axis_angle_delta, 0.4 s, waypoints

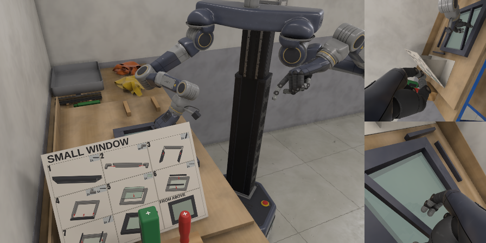R 452 -156 47, -18 -11 -98, 89 -45 -11, 56, tips 15 11 124, 24 82 126, 6 82 125, -10 40 66, -22 40 59. L 399 303 330, 42 8 -90, -47 87 -14, 0, tips 33 -78 95, 29 -110 121, 6 -40 64, -10 -38 58, -22 -37 54. Base. Camera 1279 430 749, -73 -45 -51, -52 85 -1

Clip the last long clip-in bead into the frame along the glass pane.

right position: -0.5 0.4 0.7; rotation: 0.41 0.57 -0.71 15.6; gripper: 5.7; thumb: 0.0 0.0 0.0; index: 0.0 0.1 0.0; middle: 0.0 0.0 0.0; ring: 0.0 0.0 0.0; little: 0.0 0.0 0.0
left position: 0.1 0.0 0.0; thumb: 0.0 0.0 0.0; index: 0.0 -0.1 0.0; middle: 0.0 0.0 0.1; ring: 0.0 0.0 0.0; little: 0.0 0.0 0.0
